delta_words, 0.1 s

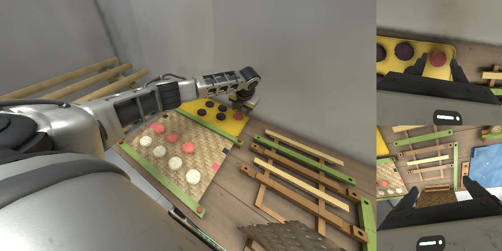R 404 125 78, 0 100 0, 85 0 -52, 110. L 255 410 460, 25 93 27, 74 0 -68, 56. Base. Head 31 49. Camera 1222, 0 75 66, 100 0 0

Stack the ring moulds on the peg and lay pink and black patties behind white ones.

L down 19 near 1 tipaway 1 close 3 B500500500 E500500
